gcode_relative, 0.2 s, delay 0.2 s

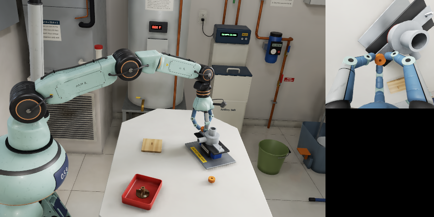R 650 254 96, 11 -13 -99, -74 -68 1, 25, tips 0 -20 146, 19 11 147, -17 9 146. Base. Camera 475 -980 807, -1 89 -45, 100 4 5

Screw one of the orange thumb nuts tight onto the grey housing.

G91 G1 X-0.1 Y0.0 Z0.5 A-1.9 B3.5 C22.9 S29.4
M100 (middle) -1.1 0.2 -0.1
